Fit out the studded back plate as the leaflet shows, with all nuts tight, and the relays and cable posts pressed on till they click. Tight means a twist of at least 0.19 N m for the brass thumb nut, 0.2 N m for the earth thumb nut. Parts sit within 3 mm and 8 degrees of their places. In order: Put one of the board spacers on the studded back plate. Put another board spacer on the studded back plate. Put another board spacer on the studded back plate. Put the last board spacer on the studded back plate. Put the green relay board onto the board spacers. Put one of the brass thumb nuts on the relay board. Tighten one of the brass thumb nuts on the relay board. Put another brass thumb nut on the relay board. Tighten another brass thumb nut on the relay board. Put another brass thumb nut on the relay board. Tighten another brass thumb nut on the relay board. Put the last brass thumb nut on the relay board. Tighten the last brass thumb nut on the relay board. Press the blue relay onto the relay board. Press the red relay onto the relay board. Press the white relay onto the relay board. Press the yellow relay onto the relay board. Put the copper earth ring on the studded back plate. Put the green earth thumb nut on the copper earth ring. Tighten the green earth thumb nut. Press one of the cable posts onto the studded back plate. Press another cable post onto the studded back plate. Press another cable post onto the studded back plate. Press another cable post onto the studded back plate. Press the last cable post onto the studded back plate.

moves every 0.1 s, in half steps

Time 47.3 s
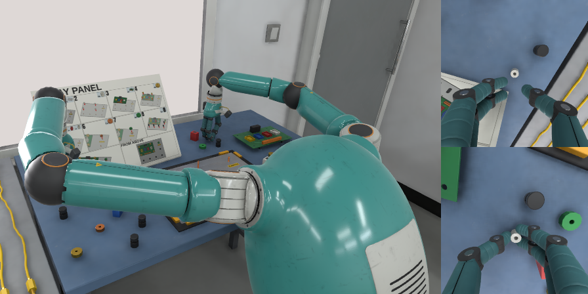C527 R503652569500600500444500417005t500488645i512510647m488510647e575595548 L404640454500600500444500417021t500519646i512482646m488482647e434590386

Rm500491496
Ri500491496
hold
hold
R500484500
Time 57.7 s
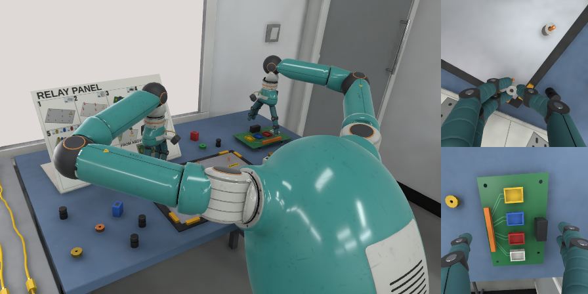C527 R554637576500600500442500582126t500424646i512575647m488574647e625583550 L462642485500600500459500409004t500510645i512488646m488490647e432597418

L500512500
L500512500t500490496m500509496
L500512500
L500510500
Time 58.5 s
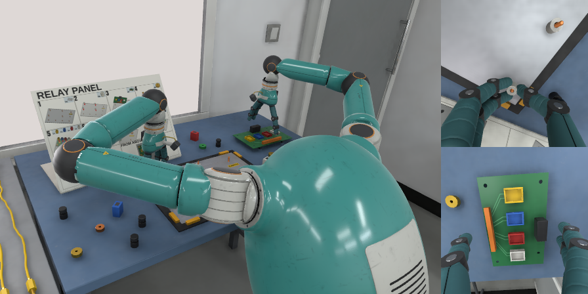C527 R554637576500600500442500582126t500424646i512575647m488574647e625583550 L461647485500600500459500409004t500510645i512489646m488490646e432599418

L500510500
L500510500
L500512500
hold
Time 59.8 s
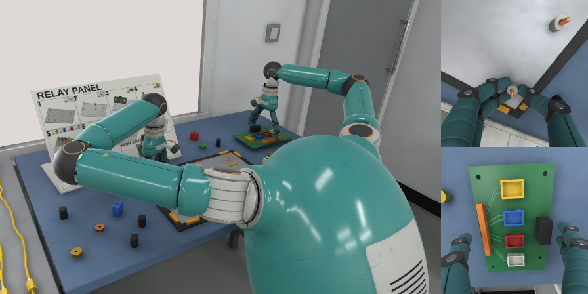C527 R556644578500600500441500581126t500424646i512575647m488574647e626585550 L461650485500600500459500409009t500513646i512486646m488488646e432600418

R500534500 L500476500t500506500i500495500m500494500
R500522500t500509500i500491500m500491500 L498462497t500508500i500493500m500492500
R500510500t500513500i500487500m500488500 L494456492t500509500i500492500m500491500
Rm500489499 L480456477i500495500
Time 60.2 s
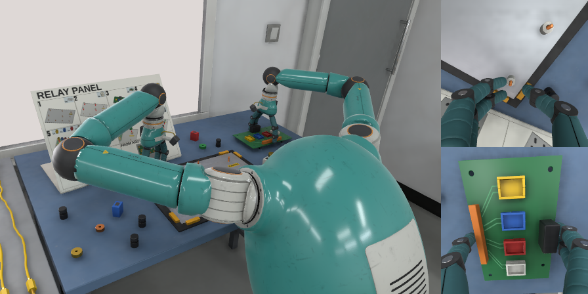C527 R556648578500600500441500581116t500433646i512566647m488566647e626587550 L460641484500600500459500409025t500522646i512479646m488480647e432597417

Rt500502500i500502500m500501500 L461456455
Rt500509504i500495503m500495503 L447458437
Rt500521505i500486504m500486504 L441462429e505466414
Rt500526504i500480504m500480504 L440464430
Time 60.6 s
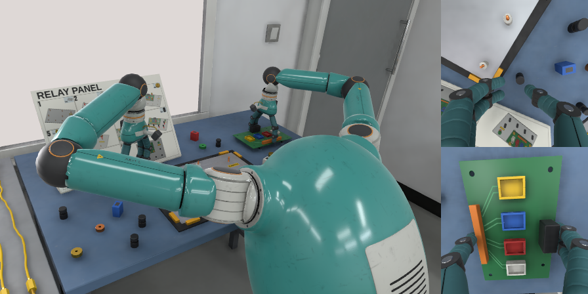C527 R556648578500600500441500581114t500434647i512566648m488566648e626587550 L449632470500600500459500409030t500524646i512478646m488477647e432591402

R500502500 L443466435
Rt500527502i500479503m500479503 L452474446
Ri500479502 L465482461
L480488477
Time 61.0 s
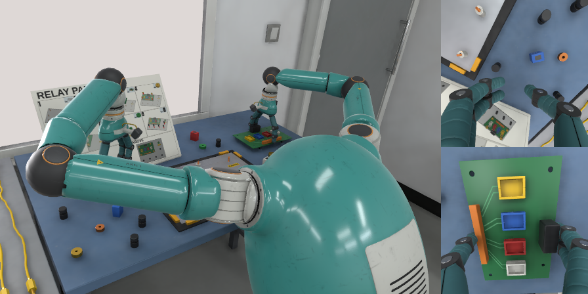C527 R556648578500600500441500581113t500435647i512565648m488565648e626587550 L439627460500600500459500409030t500524646i512478646m488477647e435587388

L491494492
hold
hold
hold
R499484498
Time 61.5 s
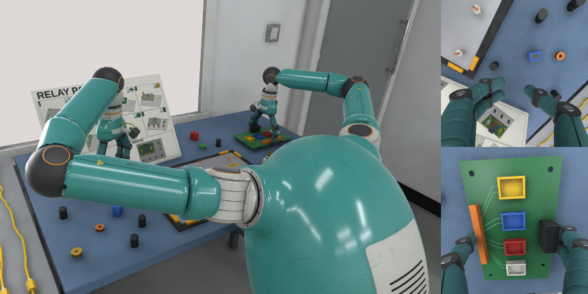C527 R556648578500600500441500581113t500435647i512565648m488565648e626587550 L438626459500600500459500409030t500524646i512478646m488477647e435586387

R493466490
R475462466
R457468440e476482501
R445478427e464480502
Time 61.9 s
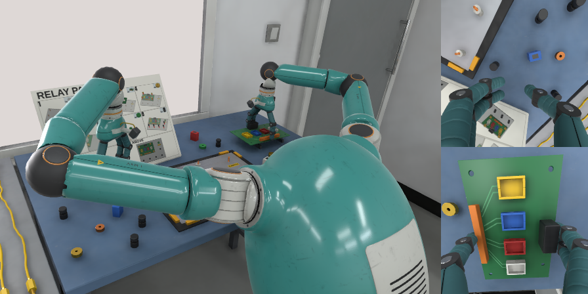C527 R550641571500600500441500581113t500435647i512565648m488565648e623584550 L439626459500600500459500409030t500524646i512478646m488477647e435586387

R440486420
R437492417
R439494419
R439494419
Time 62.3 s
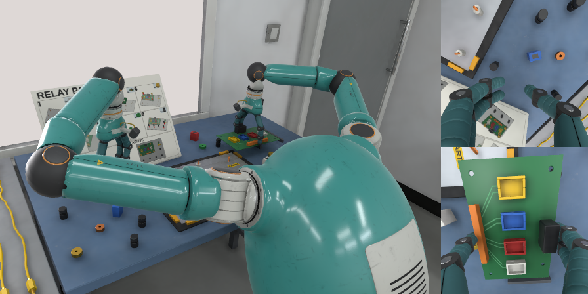C527 R538639555500600501441499581113t500435647i512565648m488565648e612582551 L439626459500600500459500409030t500524646i512478646m488477647e435586387

R439494419
R439494419e430484493
R439494419
R439492419
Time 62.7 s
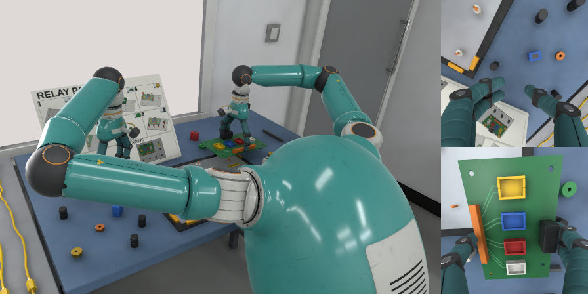C527 R523638535500600501441499581113t500435647i512565648m488565648e597580550 L439626459500600500459500409030t500524646i512478646m488477647e435586387

R439494419
R439494419500500500500
R439494419e420490470
R439492419e422484463
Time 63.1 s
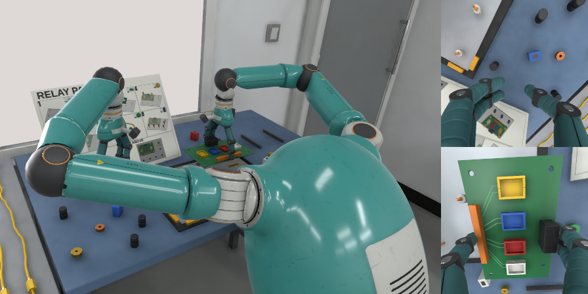C527 R509637517500600501441499581113t500435647i512565648m488565648e579578545 L439627459500600500459500409030t500524646i512478646m488477647e435586387

R439494419
R439494419
R440496420
R442496423
